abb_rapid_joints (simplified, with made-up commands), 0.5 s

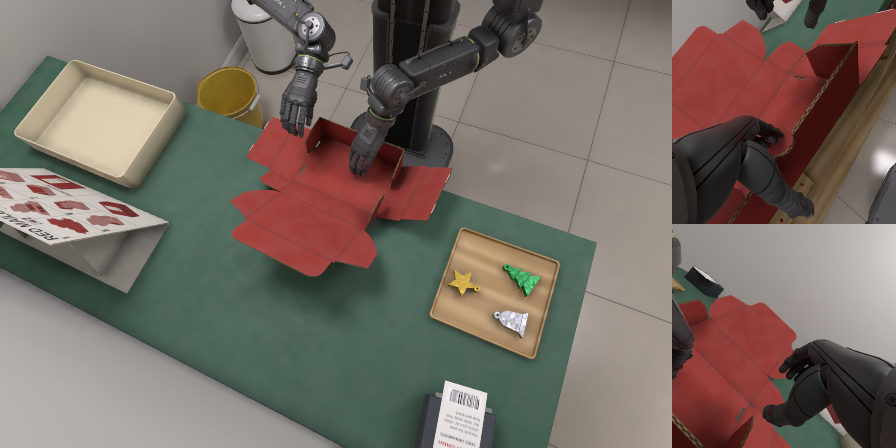R joints -3 42 -61 127 -50 -63 81, 358 -102 118, 50 5 -86, 86 9 51, 44, tips 12 11 104, 17 68 105, 3 67 105, -10 68 102, -23 70 92. L joints -13 11 -36 113 -8 -69 19, 321 36 21, -13 5 -99, -93 34 14, 81, tips 13 7 103, 18 -89 104, 3 -91 105, -10 -90 102, -23 -87 86. Torso joints 847. Base. Camera 778 244 869, -29 -22 -93, -40 91 -9
T_ROB_R: MoveAbsJ [-3.2,42.0,-61.3,126.8,-50.0,-62.8,80.8], v10, fine, tool0;
T_ROB_R: g_MoveTo 44.2;
T_ROB_R: Set_thumb [12.4,10.7,104.3];
T_ROB_R: Set_index [17.4,67.6,105.4];
T_ROB_R: Set_middle [3.1,67.2,105.5];
T_ROB_R: Set_ring [-10.1,68.0,101.7];
T_ROB_R: Set_little [-23.0,69.6,92.1];
T_ROB_L: MoveAbsJ [-12.6,10.6,-36.2,113.0,-8.3,-69.1,18.6], v10, fine, tool0;
T_ROB_L: g_MoveTo 80.6;
T_ROB_L: Set_thumb [12.8,7.1,103.4];
T_ROB_L: Set_index [18.0,-89.4,104.1];
T_ROB_L: Set_middle [3.4,-90.6,105.0];
T_ROB_L: Set_ring [-10.4,-90.0,102.1];
T_ROB_L: Set_little [-23.3,-86.7,86.4];
Set_torso [847.2];
Set_base [0.0,0.0,0.0];

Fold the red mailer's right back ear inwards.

T_ROB_R: MoveAbsJ [12.0,55.6,-58.0,126.1,-11.1,-51.2,66.9], v150, fine, tool0;
T_ROB_R: g_MoveTo 44.4;
T_ROB_R: Set_thumb [12.4,10.4,105.0];
T_ROB_R: Set_index [17.4,67.2,105.4];
T_ROB_R: Set_middle [3.1,67.3,105.5];
T_ROB_R: Set_ring [-10.1,67.9,101.7];
T_ROB_L: MoveAbsJ [-11.8,10.2,-36.0,111.4,-7.1,-70.2,18.2], v20, fine, tool0;
T_ROB_L: Set_thumb [13.3,6.1,103.7];
T_ROB_L: Set_index [17.9,-89.5,104.3];
T_ROB_L: Set_middle [3.5,-86.7,107.0];
T_ROB_L: Set_ring [-10.4,-89.7,102.1];
T_ROB_L: Set_little [-23.5,-87.6,86.1];
Set_base [0.0,-0.1,0.0];
